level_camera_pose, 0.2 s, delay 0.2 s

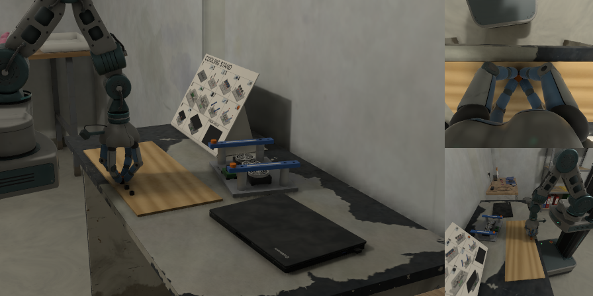R -281 609 1569, 0 100 0, 32 0 95, 13, tips 0 -17 155, 15 0 156, 0 15 155, -17 0 156. Base. Camera 641, 0 32 95, 100 -1 0
R430652642500600500532500595013t500500500i500500500m500500500r500500500 B500500500

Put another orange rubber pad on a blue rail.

R438634646500600500534500594000t500505497i489500494m500490495r510500495
